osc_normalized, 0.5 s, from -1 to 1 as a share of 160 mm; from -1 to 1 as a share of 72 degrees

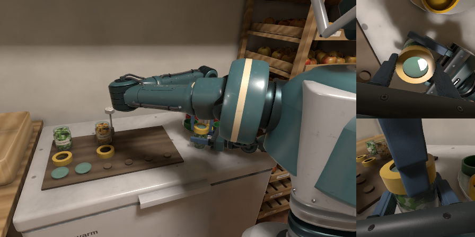R 336 361 48, 8 99 -10, 100 -8 0, 57. L 335 342 91, 0 -1 -100, 17 -99 1, 59. Base. Camera -413 219 506, 85 25 -45, 31 -95 5

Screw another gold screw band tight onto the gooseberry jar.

[0.000, 0.000, 0.000, 0.000, 0.000, 0.000, 0.14, -0.001, 0.000, -0.002, 0.006, -0.008, -0.797, 0.08, 0.000, 0.000, 0.000]
